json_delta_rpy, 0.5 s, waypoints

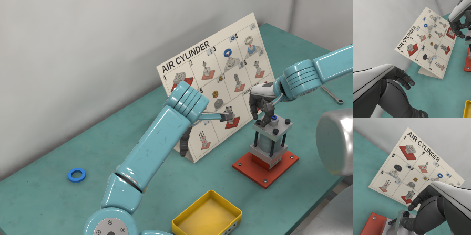R 534 -68 170, -1 0 -100, 100 -7 -1, 8, tips 16 31 124, 16 64 125, 7 44 68. L 526 191 231, 0 0 -100, -96 28 0, 63, tips 15 -8 125, 21 -86 126, 4 -86 126. Base. Camera -159 618 1005, 64 -40 -66, -52 -85 0

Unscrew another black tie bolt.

{"right": {"position": {"x": 0.7, "y": -0.4, "z": 0.1}, "rotation": {"roll": -0.2, "pitch": -0.2, "yaw": -69.4}, "grip": 0.08, "thumb": {"thumb_x": -1.0, "thumb_y": 0.8, "thumb_z": 0.9}, "index": {"index_x": -0.5, "index_y": -2.0, "index_z": 0.0}, "middle": {"middle_x": 0.0, "middle_y": -0.5, "middle_z": 4.9}}, "left": {"position": {"x": 0.3, "y": 0.0, "z": -0.4}, "thumb": {"thumb_x": 0.1, "thumb_y": 0.4, "thumb_z": 0.0}, "index": {"index_x": 0.0, "index_y": -0.2, "index_z": 0.0}, "middle": {"middle_x": -0.1, "middle_y": 1.0, "middle_z": -0.6}}, "base": {"forward": 0.0, "left": 0.1, "turn_left": 0.0}}
